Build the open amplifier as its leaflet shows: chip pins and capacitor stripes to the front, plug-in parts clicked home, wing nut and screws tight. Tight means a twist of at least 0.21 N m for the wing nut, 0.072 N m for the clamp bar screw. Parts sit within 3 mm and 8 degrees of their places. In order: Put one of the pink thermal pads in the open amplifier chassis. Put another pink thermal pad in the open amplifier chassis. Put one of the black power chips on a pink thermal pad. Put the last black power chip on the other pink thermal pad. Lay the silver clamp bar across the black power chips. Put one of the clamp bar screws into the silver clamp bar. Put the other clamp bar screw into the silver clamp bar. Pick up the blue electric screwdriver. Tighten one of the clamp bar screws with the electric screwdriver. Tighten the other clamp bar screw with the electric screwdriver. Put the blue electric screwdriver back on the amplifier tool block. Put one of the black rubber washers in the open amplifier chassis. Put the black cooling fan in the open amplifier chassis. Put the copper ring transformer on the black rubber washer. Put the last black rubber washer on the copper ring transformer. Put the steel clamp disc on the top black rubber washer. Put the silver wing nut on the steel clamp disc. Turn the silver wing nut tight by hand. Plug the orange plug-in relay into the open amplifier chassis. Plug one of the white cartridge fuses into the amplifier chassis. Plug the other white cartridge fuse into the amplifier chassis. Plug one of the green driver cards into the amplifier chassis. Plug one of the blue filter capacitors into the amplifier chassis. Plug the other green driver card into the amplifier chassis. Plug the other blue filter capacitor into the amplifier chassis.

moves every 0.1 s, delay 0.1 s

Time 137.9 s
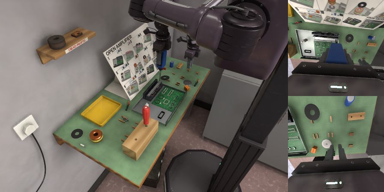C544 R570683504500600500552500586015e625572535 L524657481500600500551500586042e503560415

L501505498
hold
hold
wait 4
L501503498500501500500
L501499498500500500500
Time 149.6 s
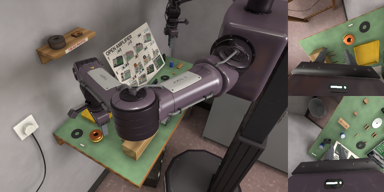C544 R544671542500600500521500402015e614577536 L458670378500600500444500583058e498581320

R501514499e497515500 L501514499e498514503
R502514500e497515500 L502514500e498514503
R502514500e497514499 L502513500e498514503
R501515500e497517499 L501515500e498517503
R500514499e498519500 L501514500e499520503
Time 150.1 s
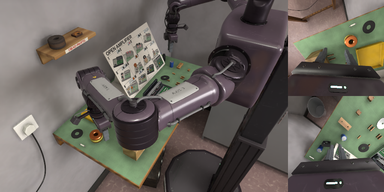C544 R544679542500600500521500402015e614586536 L458679378500600500444500583058e498589320

R501509499e498513500 L501509499e499514502
L501503499
hold
hold
hold
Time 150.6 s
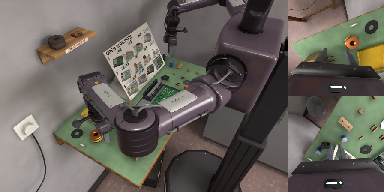C544 R544683542500600500521500402015e615591535 L458683378500600500444500583058e499595319

hold
L489503505
L476506511
L462509518
L451513522499501500514
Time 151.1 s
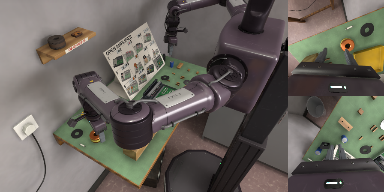C544 R544683542500600500521500402015e615591535 L451685381500600500444500583058e495594324

L448514524
L450515523
L456515520
L465515516
L478515510
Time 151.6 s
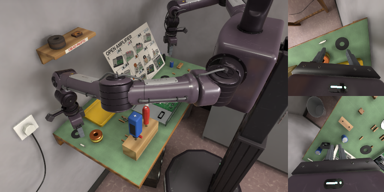C544 R544683542500600500521500402015e615591535 L424694394501600499445501584072e484599354

L489515504
L497511500
L500505499
L501501498
hold
